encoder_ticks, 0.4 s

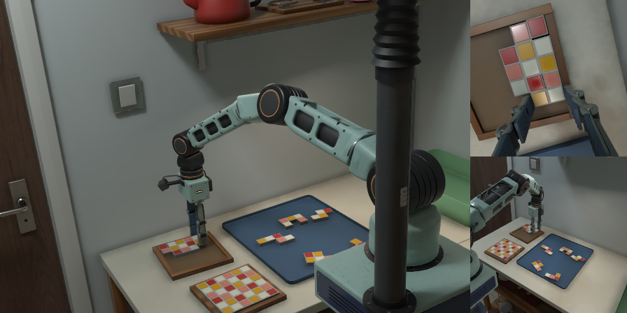R joints -4 73 22 51 -24 60 -62, 678 156 36, 0 1 -100, 100 -8 0, 51. Torso joints 413. Base. Camera -731 742 882, 82 -42 -38, -48 -87 -8
2001,2876,2298,2628,1779,2728,1340,51,413,0,0,2048

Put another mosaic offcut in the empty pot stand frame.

2003,2863,2298,2638,1780,2729,1342,63,413,0,0,2048
